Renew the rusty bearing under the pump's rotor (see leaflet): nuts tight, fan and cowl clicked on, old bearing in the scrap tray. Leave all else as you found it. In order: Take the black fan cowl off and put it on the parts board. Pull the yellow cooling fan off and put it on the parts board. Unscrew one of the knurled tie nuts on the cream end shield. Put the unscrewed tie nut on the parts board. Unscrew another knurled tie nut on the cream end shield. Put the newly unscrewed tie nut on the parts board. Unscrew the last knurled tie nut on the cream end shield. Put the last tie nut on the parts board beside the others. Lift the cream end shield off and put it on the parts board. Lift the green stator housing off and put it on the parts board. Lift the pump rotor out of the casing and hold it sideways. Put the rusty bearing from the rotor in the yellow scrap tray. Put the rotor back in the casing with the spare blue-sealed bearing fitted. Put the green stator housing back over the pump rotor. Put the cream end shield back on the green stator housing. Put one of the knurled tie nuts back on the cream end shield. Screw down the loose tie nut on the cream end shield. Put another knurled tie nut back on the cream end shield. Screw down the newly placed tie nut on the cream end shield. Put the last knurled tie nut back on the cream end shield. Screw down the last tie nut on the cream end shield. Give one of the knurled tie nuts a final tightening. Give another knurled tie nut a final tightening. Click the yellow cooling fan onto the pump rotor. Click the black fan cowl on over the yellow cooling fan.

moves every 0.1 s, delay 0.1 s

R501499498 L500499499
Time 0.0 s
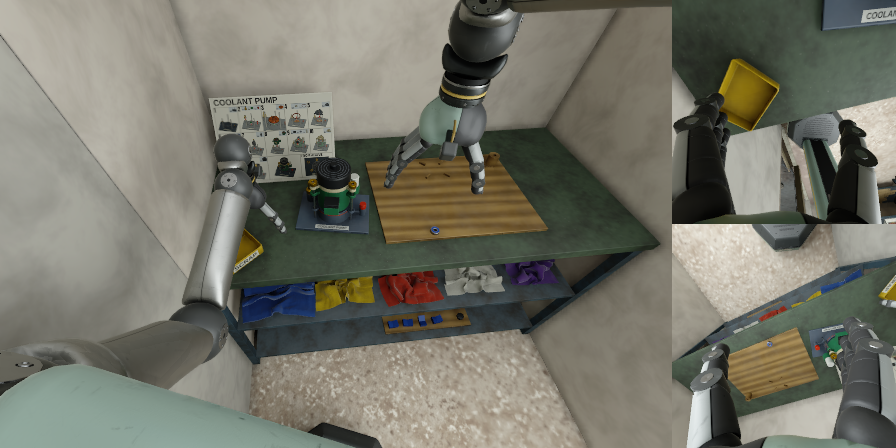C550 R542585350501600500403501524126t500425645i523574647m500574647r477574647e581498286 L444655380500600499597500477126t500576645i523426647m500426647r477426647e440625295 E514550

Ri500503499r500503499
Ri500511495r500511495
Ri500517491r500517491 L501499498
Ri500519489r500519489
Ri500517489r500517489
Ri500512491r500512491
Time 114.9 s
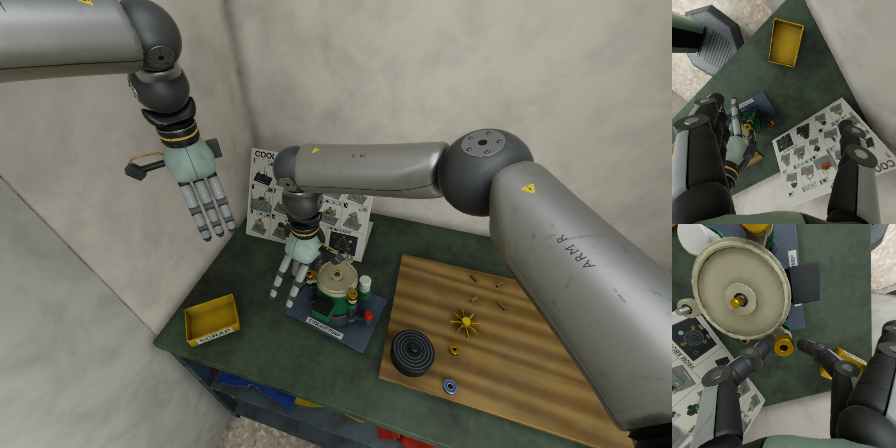C545 R483648358500600500446500416030t500475645i523603629m500523647r477602629e542550321 L435598362500600500448500585126t500576645i523426647m500426647r477426647e400511298 E499545

Rt500502500m500498500
Rt500505500m500495500
Rm500495500
Rt500505500m500495500
Rt500502499m500497499
Rt500505498i500497502m500492497r500498502
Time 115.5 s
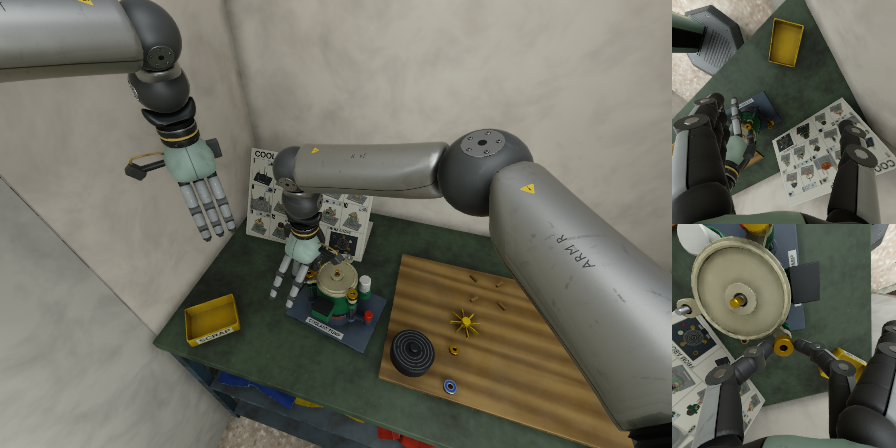C545 R483648358500600500446500416022t500479645i523603629m500519647r477602629e542550321 L435598362500600500448500585126t500576645i523426647m500426647r477426647e400511298 E499545

Rt500508497i500494505m500487495r500494505
Rt500509497i500494505m500486495
Rt500509497i500494505r500494505
Ri500494505r500494505
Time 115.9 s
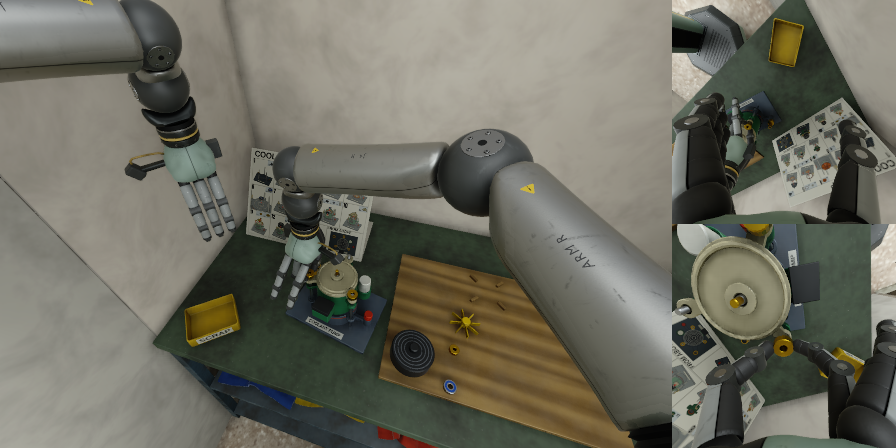C545 R483648358500600500446500416018t500480644i523598633m500516646r477598633e542550321 L435598362500600500448500585126t500576645i523426647m500426647r477426647e400511298 E499545

Ri500493505r500493505
Ri500493504r500493505
R502499499500497500500i500493504
R502499499500483500500i500493504r500494503
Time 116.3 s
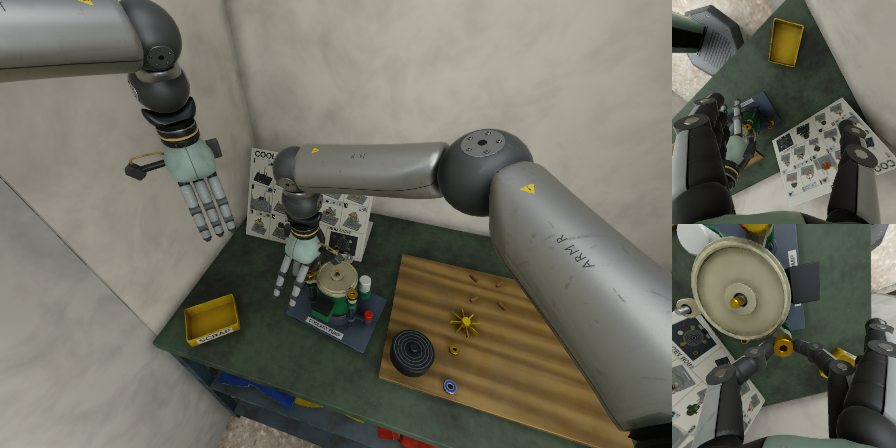C545 R483648358500600500446500416018t500481644i523590639m500516646r477591639e542550321 L435598362500600500448500585126t500576645i523426647m500426647r477426647e400511298 E499545

R501499498501468501500i500493504
R501499498501460501500i500493504r500496502
R502498499500459500500i500494503r500494503
R501498498500459500500
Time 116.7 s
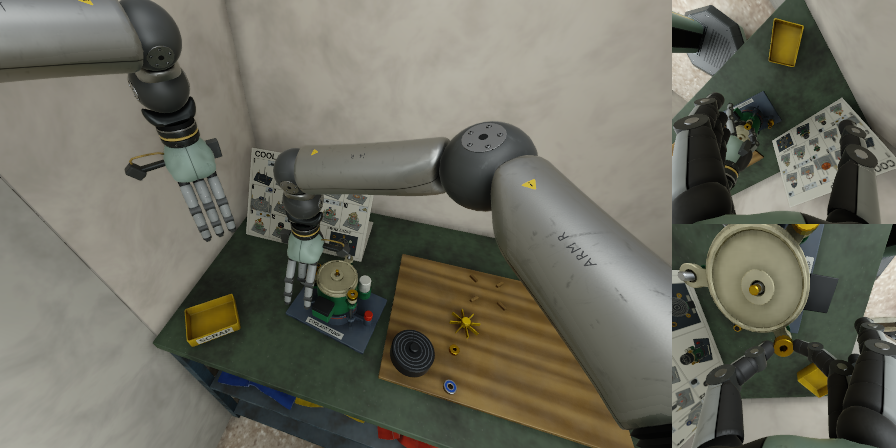C545 R483648358499600500484500401018t500481644i523583643m500516646r477585642e542547321 L435598362500600500448500585126t500576645i523426647m500426647r477426647e400511298 E499545

R501498498501460501500
R501499498501459501500i500498501r500496502
R501498498501462500500
R501494498500476500500
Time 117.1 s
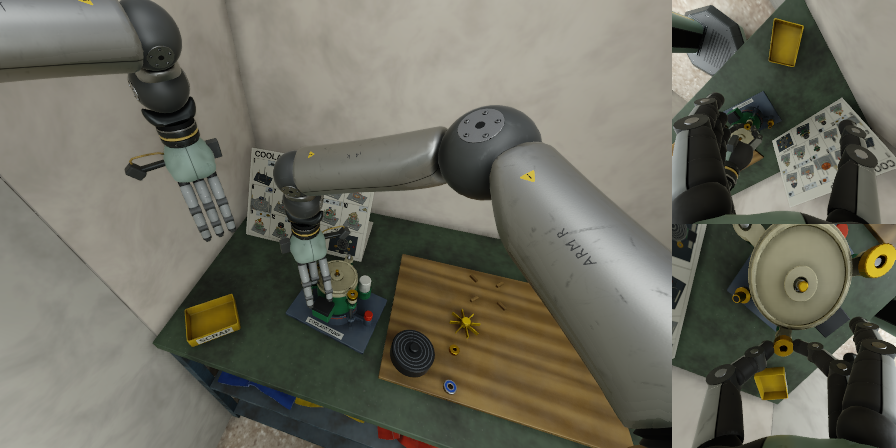C545 R483647358500600500544500410018t500481644i523579645m500516646r477580644e540542320 L435598362500600500448500585126t500576645i523426647m500426647r477426647e400511298 E499545

R501489498e497489497
R503482498e503488498
R508477497501502500500e509486499
R522478493500504500500
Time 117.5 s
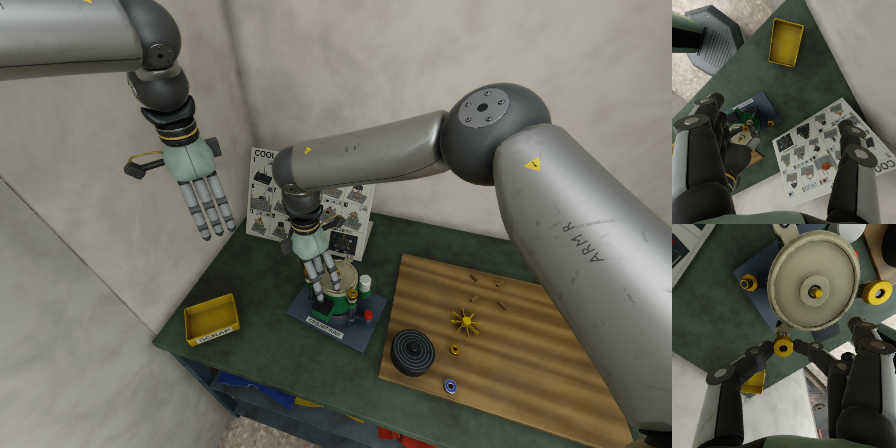C545 R484642358500600500562500421018t500481644i523578645m500516646r477578645e540536319 L435598362500600500448500585126t500576645i523426647m500426647r477426647e400511297 E499545

R536483487500505500500
R545491483500507501500
R549500481500509500500
R549507481500510500500
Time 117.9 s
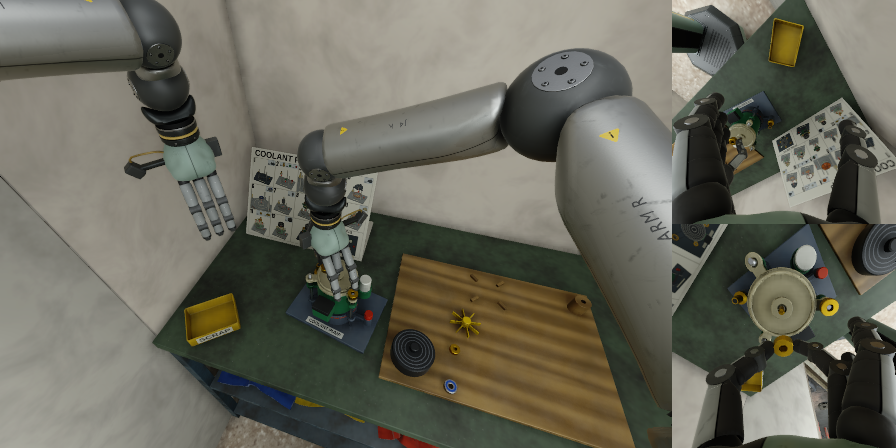C545 R497636353500600501556501417018t500481644i523578645m500516646r477578645e556530320 L435598362500600500448500585126t500576645i523426647m500426647r477426647e400511298 E499545

R548510482500510500500e544502496
R548513482499511500500e542504494
R547514482499513500500e540507493
R546515482500513499500
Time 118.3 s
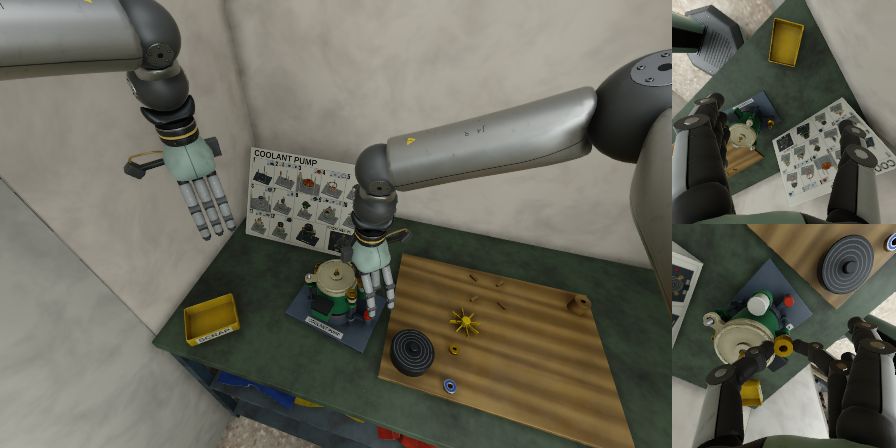C545 R518640346499600501542501409018t500481644i523578645m500516646r477578645e576530318 L435597362500600500448500585126t500576645i523426647m500426647r477426647e400511298 E499545

R547516482500513499500
R546518482499514500500
R545519483500514500500e543522484
R545520483500513500500e546529480
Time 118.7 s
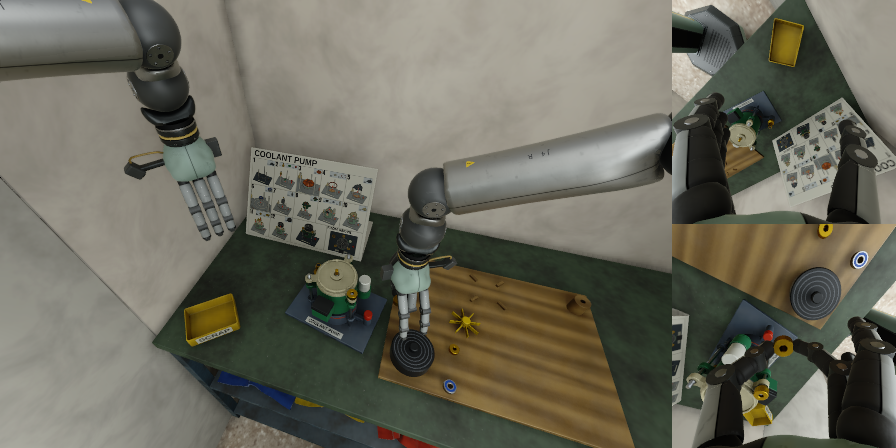C545 R538648339499600500522500402018t500481644i523578645m500516646r477578645e594534313 L435598362500600500448500585126t500576645i523426647m500426647r477426647e400511298 E499545

R545520483500513499500e542527478
R545521483500513499500e537524476
R544523483500512499500e534525474
R543524483500511500500e533523471
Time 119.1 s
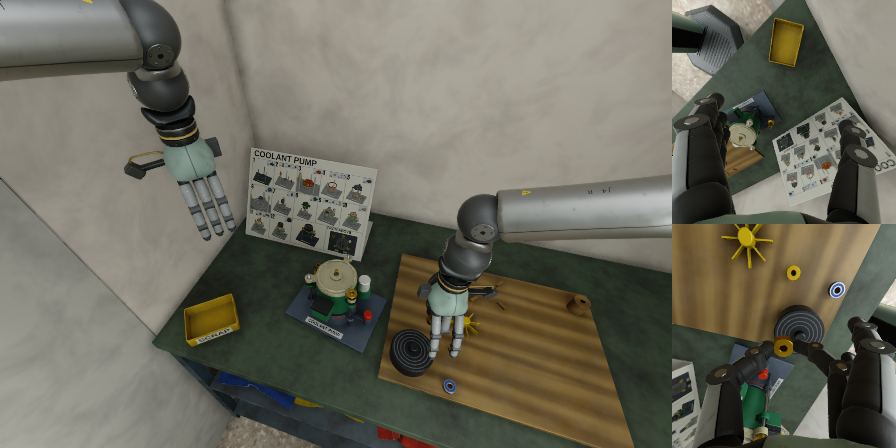C545 R557657332499600500503500400018t500481644i523578645m500516646r477578645e613546303 L435598362500600500448500585126t500576645i523426647m500426647r477426647e399511298 E499545

R542525483500510500500e528519470
R540527484500509499500e524522472
R538529485500508499500e519520475
R531530488501506500500e512515482
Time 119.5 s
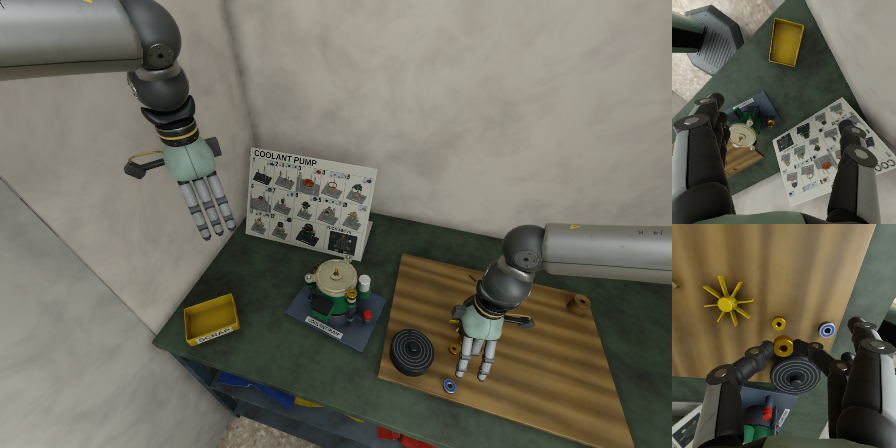C545 R575669325500600500487500401018t500481644i523578645m500516646r477578645e626556290 L435598362500600500448500585126t500576645i523426647m500426647r477426647e399511298 E499545

R523530491501504500500
R512525494500503500500
R503519497
R498513499
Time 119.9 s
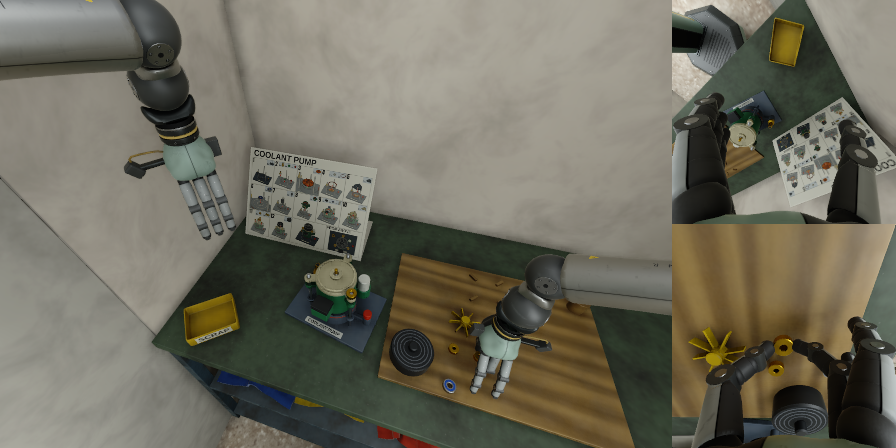C545 R585682321499600500480500402018t500481644i523578645m500516646r477578645e630561285 L435597363500600500448500585126t500576645i523426647m500426647r477426647e399511298 E499545

R498508499
R499503499
hold
hold
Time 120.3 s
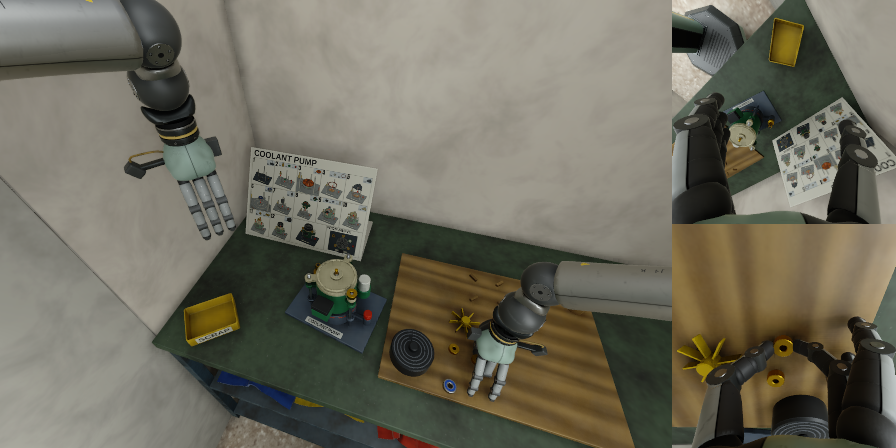C545 R586686322499600500480500402018t500481644i523578645m500516646r477578645e629563286 L435597363500600500448500585126t500576645i523426647m500426647r477426647e400511298 E499545

hold
R500499500
hold
hold
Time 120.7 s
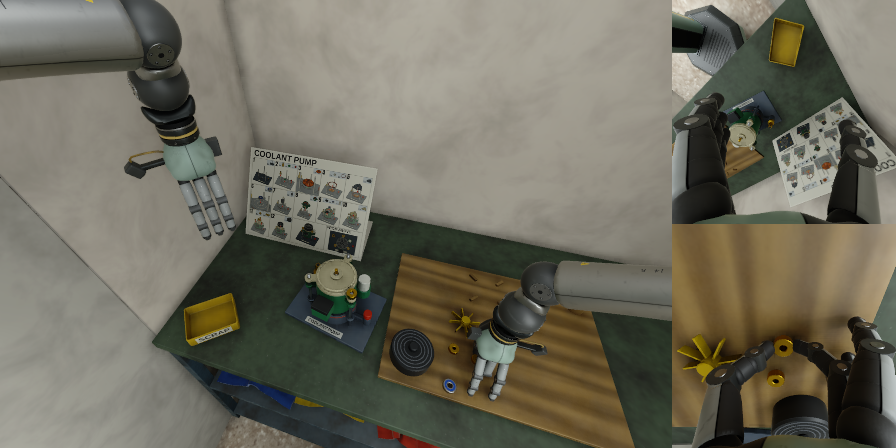C545 R586685322499600500480500402018t500481644i523578645m500516646r477578645e629563286 L435597363500600500448500585126t500576645i523426647m500426647r477426647e400511298 E499545

R499500499
R500499499
hold
hold
hold
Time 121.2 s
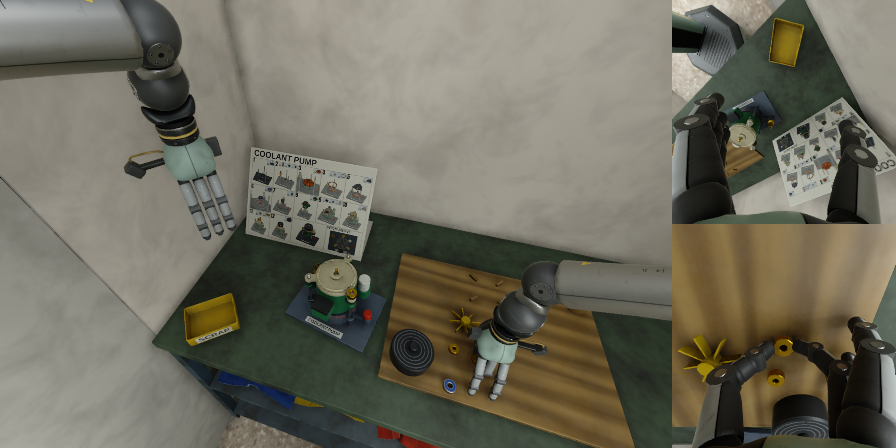C545 R586685322499600500480500402018t500481644i523578645m500516646r477578645e629563285 L435597363500600500448500585126t500576645i523426647m500426647r477426647e400511298 E499545

hold
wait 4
R499500499t500505499m500493498
R499502498t500501500m500499500
Rt500499500m500501500
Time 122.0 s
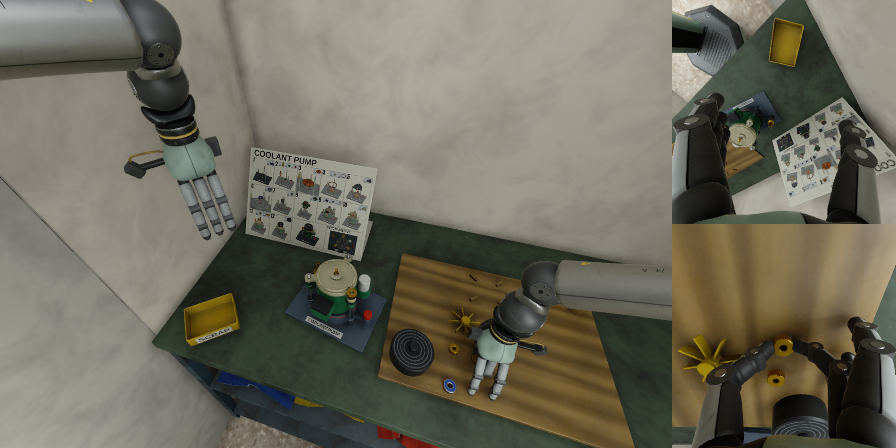C545 R586685322499600500480500402019t500480644i523578645m500516646r477578645e629563285 L435597363500600500448500585126t500576645i523426647m500426647r477426647e400511298 E499545

hold
Rt500499500m500501500
Rt500499500m500501500
Rt500498500m500502500
hold
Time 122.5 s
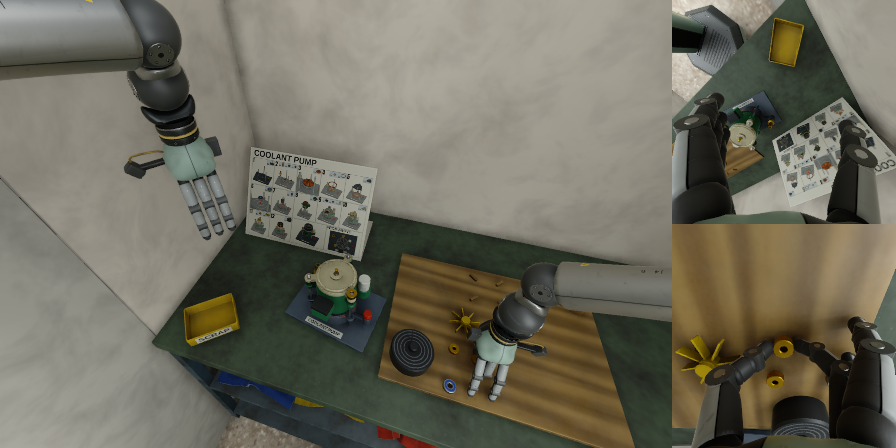C545 R585686321499600500480500402023t500478645i523578645m500519646r477578645e629564285 L435597363500600500448500585126t500576645i523426647m500426647r477426647e400511298 E499545

Ri500502499r500502499
Ri500513493m500502500r500513493
Ri500516491r500514492
Ri500516490r500514492
Rt500499500i500513491r500513491
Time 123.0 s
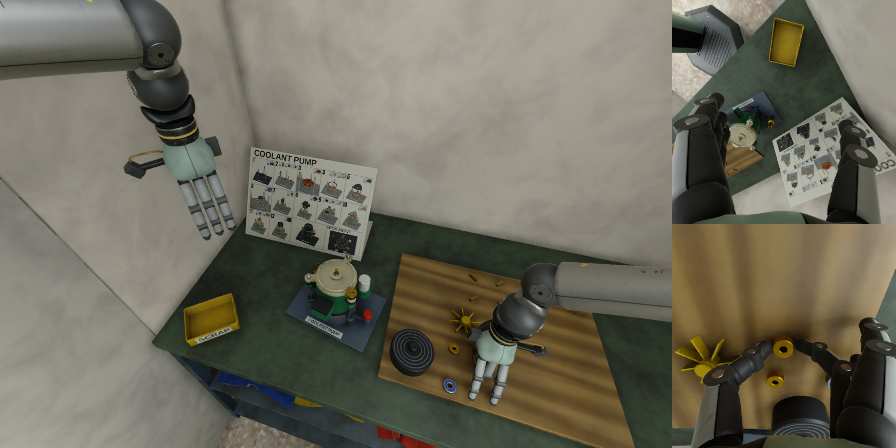C545 R585686321499600500480500402026t500477645i523590639m500521646r477589639e629564285 L435597363500600500448500585126t500576645i523426647m500426647r477426647e400511298 E499545

Ri500510492r500511492
R500495499
R500488499i500503497r500504496
R497477500500503500500r500503497
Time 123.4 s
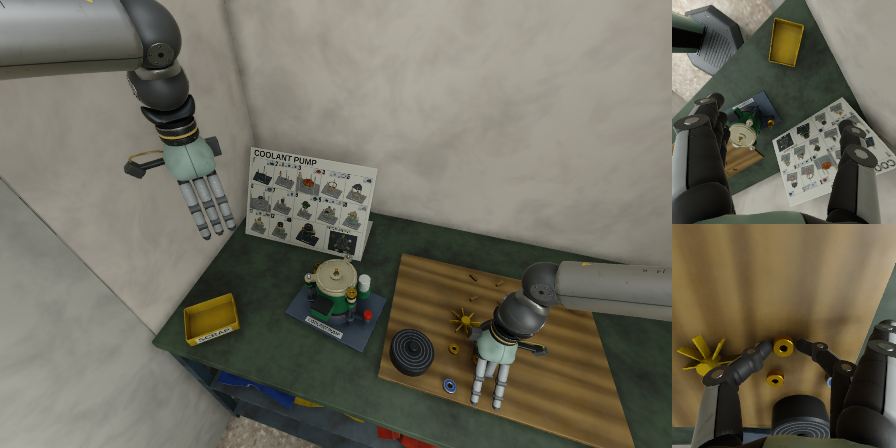C545 R586685321499600500480500402027t500476645i523599632m500521646r477600632e629563285 L435597363500600500448500585126t500576645i523426647m500426647r477426647e400511298 E499545

R493465501500509500500i500503498r500504497
R487457504500516500500r500503498
R479456506500523500500i500504496r500503497
R470460508500528500500i500502498e488487518
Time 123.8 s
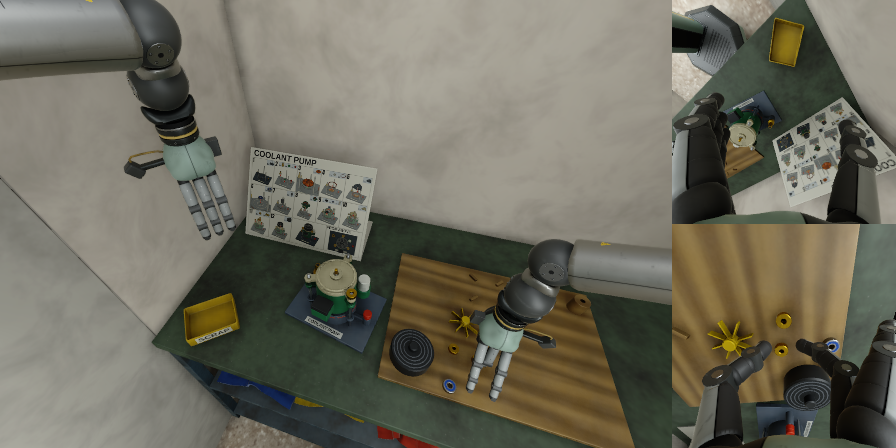C545 R582669323499600501463500407027t500476645i523601631m500521646r477602630e631558283 L435597363500600500448500585126t500576645i523426647m500426647r477426647e399511298 E499545

R464464510499533500500e482487526
R461468511499537500500r500503497e479490529
R458471512499540500500e476493531
R457475512499542500500e472494531
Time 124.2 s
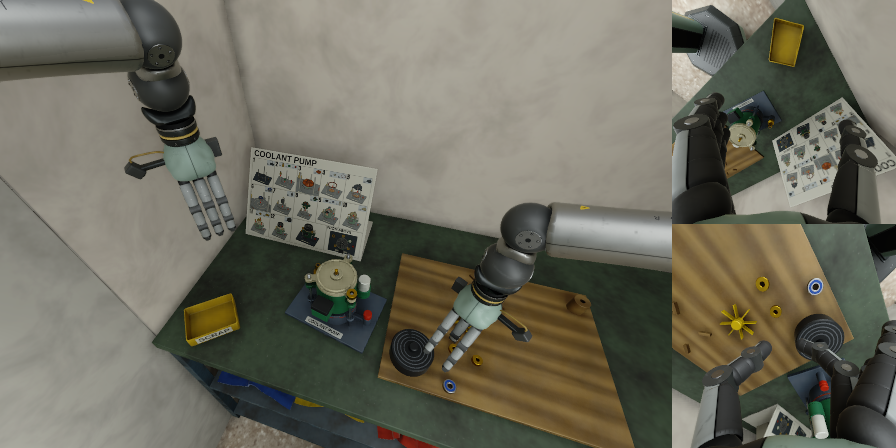C545 R566654327500600501422500438027t500476645i523602629m500521646r477600632e625553291 L435598363500600500448500585126t500576645i523426647m500426647r477426647e400511298 E499545

R456478513500543501500e468486531
R455480513500544501500e463483531
R454482513499543500500e461480530
R453485513499542500500e457481528
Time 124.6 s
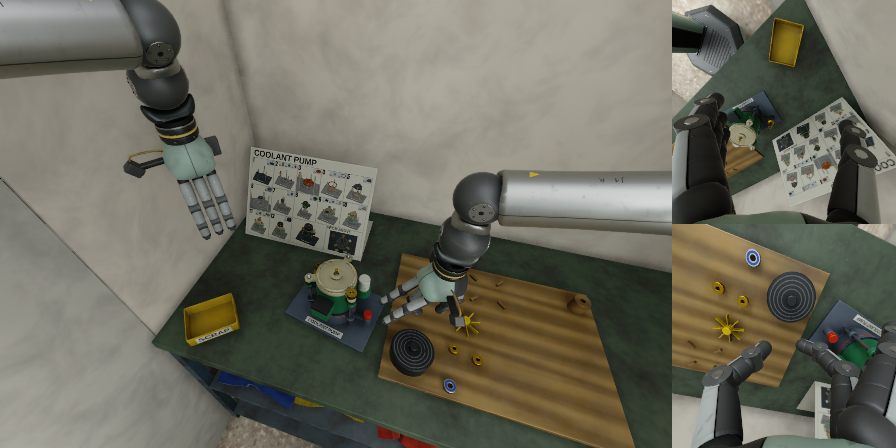C545 R547645333500600500400500497027t500476645i523602629m500521646r477600632e612547304 L435597362500600500448500585126t500576645i523426647m500426647r477426647e400511298 E499545

R452487514500541501500e456484524
R452490513500538501500e457492521
R452493513500534501500e453492519
R454497513499529500500e453496517
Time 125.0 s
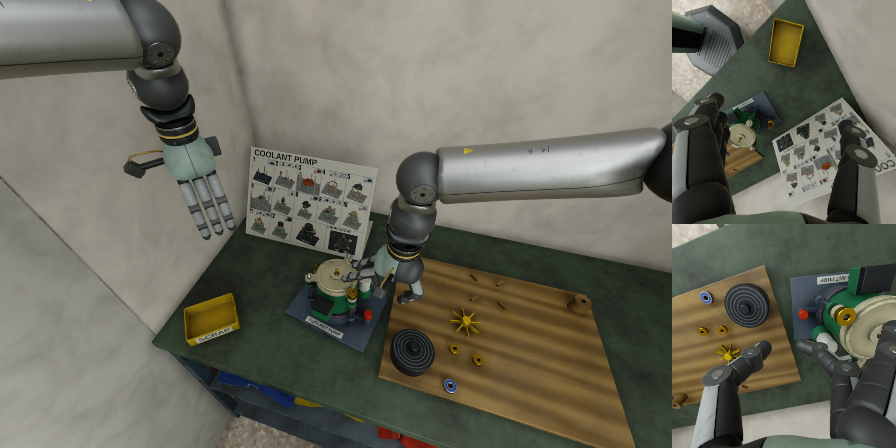C545 R527640339500600500415500553027t500476645i523602629m500521646r477600632e593541315 L435597362500600500448500585126t500576645i523426647m500426647r477426647e400511298 E499545

R458502512500523500500e456506514
R467508508500516501500e468510509
R481512505500510501500e480512506
R492510502501505500500
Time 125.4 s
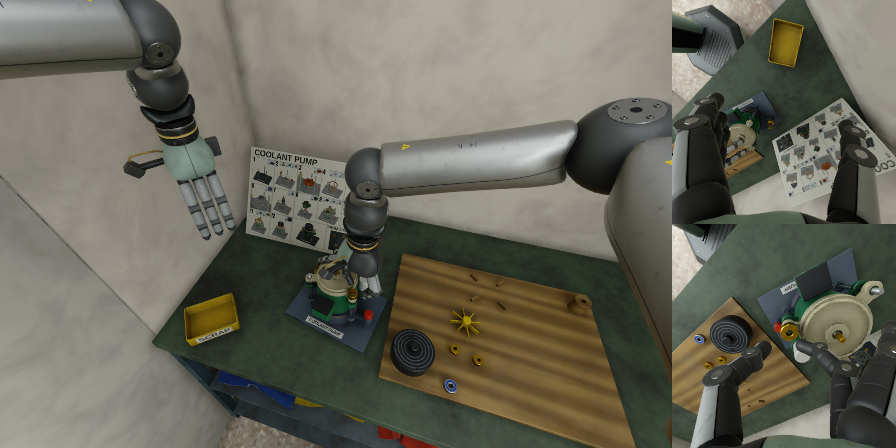C545 R510642344500600500436500577028t500476645i523602629m500521646r477600632e576541320 L435597362500600500448500585126t500576645i523426647m500426647r477426647e400511297 E499545

hold
hold
R502499499500500501500
R501499499
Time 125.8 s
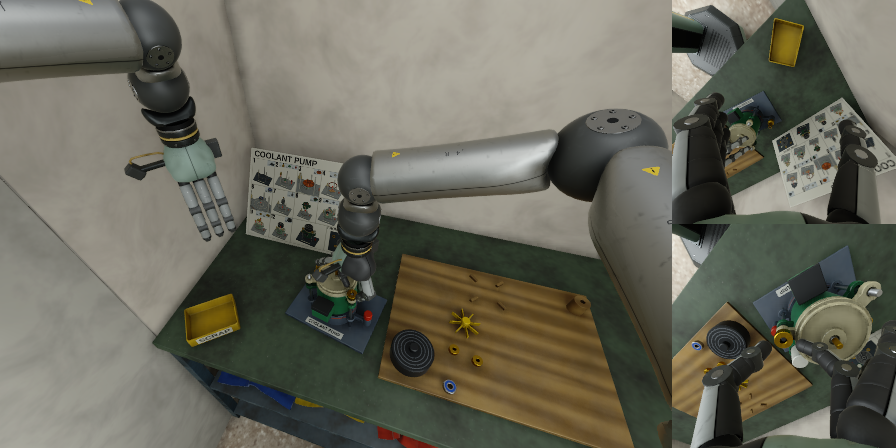C545 R509645345500600501438500578028t500476645i523602629m500521646r477600632e572544321 L435598362500600500448500585126t500576645i523426647m500426647r477426647e400511298 E499545

hold
R500500498t500503500m500498500r500503497
R500501498t500505500m500496500
R500501498
Rt500504500m500496500r500503497
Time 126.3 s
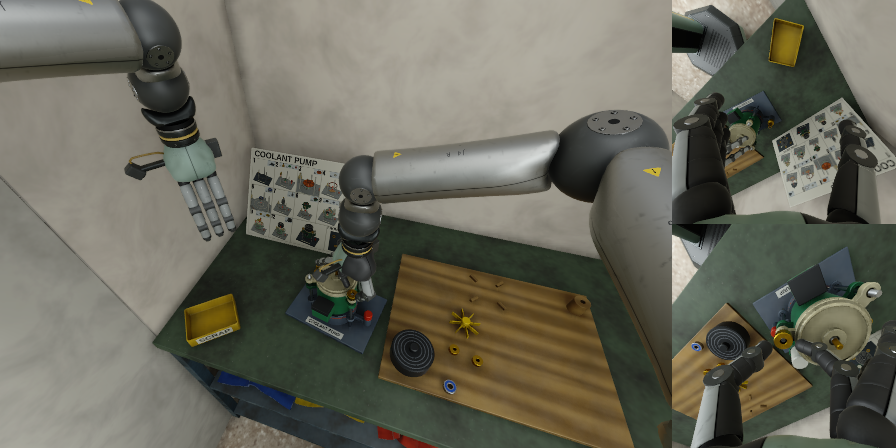C545 R509645345499600500438499578024t500478645i523602629m500520646r477600632e573545321 L435598362500600500448500585126t500576645i523426647m500426647r477426647e400511298 E499545

R501502498t500503499i500499501m500496499r500502498
R501506498t500501500i500501500m500500501r500503497
R501507499500490500500m500499500
R500503499500469500500t500504499i500498502m500494498r500502498
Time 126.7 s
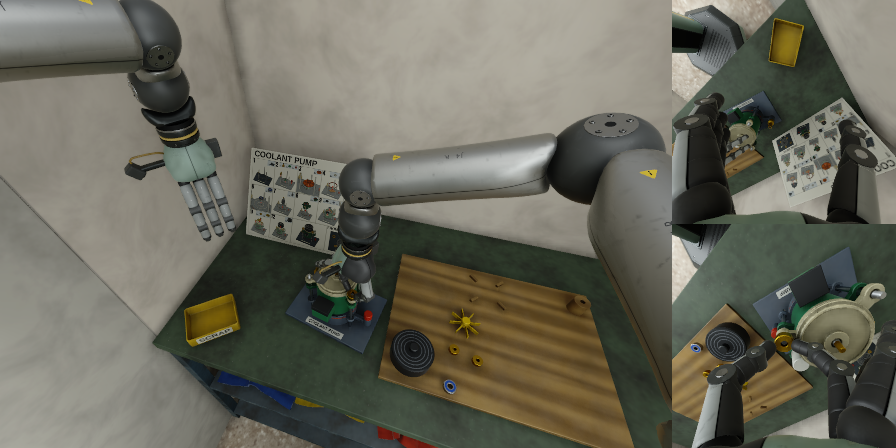C545 R509647344499600500438500578017t500482644i523602629m500516646r477599633e573546321 L435598362500600500448500585126t500576645i523426647m500426647r477426647e400511298 E499545

R500501498500453500500i500496504m500492498r500500499e491489500
R500501498501447500500t500505499i500495504r500499501
R500501498501446500500m500493498r500499501
R500501498500446500500i500497503e492486499
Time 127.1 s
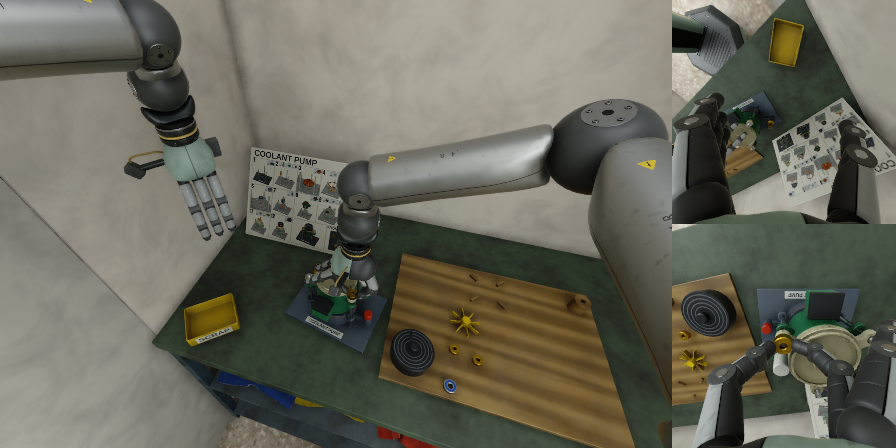C545 R509647345500600500404500530017t500482644i523599632m500516646r477596635e570541321 L435597362500600500448500585126t500576645i523426647m500426647r477426647e400511298 E499545

R500501498500445500500i500495504m500494498
R500501498501445501500
R500501498501446501500e492486498
R500502498500446500500i500499500r500499501
